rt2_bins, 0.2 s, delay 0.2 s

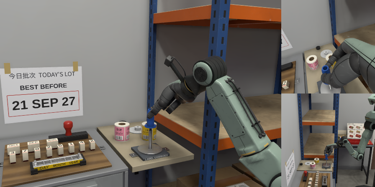R 509 382 1026, 22 63 -75, 94 -34 -1, 8, tips 19 37 149, 21 74 150, 8 54 76, -14 51 67. Base. Camera -319 548 1270, 97 -14 -21, -14 -99 2

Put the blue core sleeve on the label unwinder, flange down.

0 128 128 113 128 128 128 255 128 128 128 128 128 128 128 128 128 128 128 128 128 128 128
